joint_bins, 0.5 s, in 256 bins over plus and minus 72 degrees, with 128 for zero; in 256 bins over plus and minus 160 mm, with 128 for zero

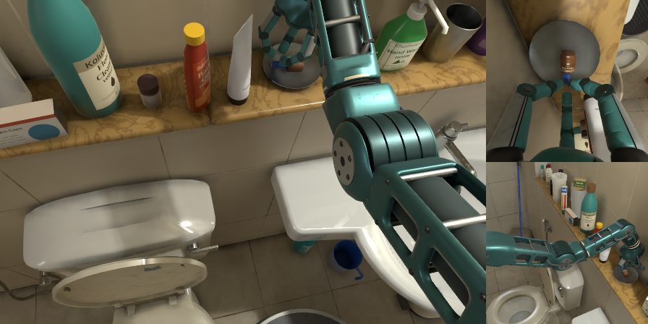R joints 47 54 55 -13 -76 -140, 508 -444 1091, 17 13 -98, -12 99 11, 15, tips 0 -16 152, 13 7 152, -14 8 152. Torso joints 811. Camera 331 34 1619, 19 -41 -89, -84 -53 6

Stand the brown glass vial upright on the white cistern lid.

129 129 117 132 135 132 47 128 126 128 130 129 128 126 129 128 128
